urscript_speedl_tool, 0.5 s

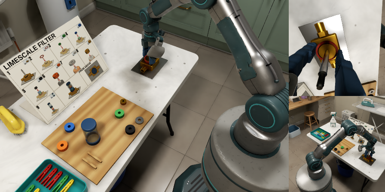R 35 821 938, 4 100 -9, 44 -10 -89, 57. Base. Camera 876, 0 76 65, 100 0 0

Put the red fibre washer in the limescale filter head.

speedl(in_tool([0.000, 0.000, -0.001, 0.00, 0.00, 0.00]), a=5)
rq_move(52)
set_base([0.000, 0.000, 0.000])
